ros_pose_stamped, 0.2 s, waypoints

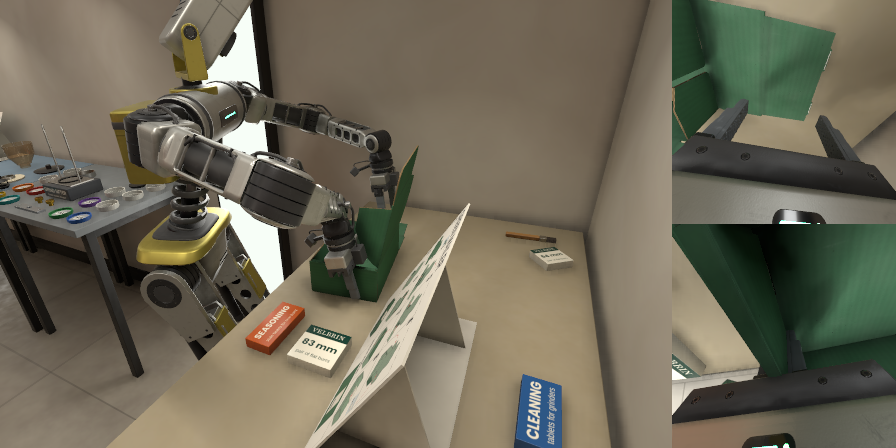R 392 -142 19, 24 -7 -97, 28 96 0, 9. L 485 217 66, 15 -11 -98, 35 94 -5, 95. Base. Camera 420 -877 548, -8 90 -43, 100 7 -4
right_pose: {position: {x: 0.3919, y: -0.1422, z: 0.0195}, orientation: {x: 0.142, y: 0.982, z: -0.016, w: 0.122}}
right_gripper: {position: 0.0091}
left_pose: {position: {x: 0.4851, y: 0.2172, z: 0.0659}, orientation: {x: 0.173, y: 0.980, z: -0.043, w: 0.086}}
left_gripper: {position: 0.0950}
base: {forward: 0.0000, left: 0.0000, turn_left: 0.000}

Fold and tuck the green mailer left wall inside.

right_pose: {position: {x: 0.3910, y: -0.1441, z: 0.0127}, orientation: {x: 0.140, y: 0.982, z: -0.017, w: 0.129}}
right_gripper: {position: 0.0065}
left_pose: {position: {x: 0.4901, y: 0.2175, z: 0.0209}, orientation: {x: 0.175, y: 0.984, z: -0.028, w: -0.001}}
base: {forward: 0.0000, left: -0.0001, turn_left: -0.001}
